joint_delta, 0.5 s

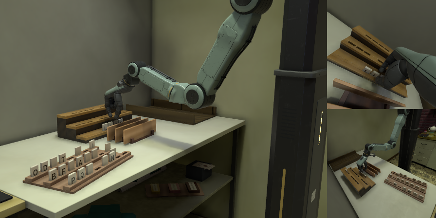R joints 2 23 86 1 -69 -2, 745 -5 99, 6 0 -100, 100 -1 6, 8, tips 20 37 148, 21 75 150, 8 52 88, -14 48 79. Torso joints 647. Base. Camera -455 1198 477, 59 -78 -20, -80 -60 1

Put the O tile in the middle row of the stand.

R373459576432459599499t500500500i500499500m500500501r500500500
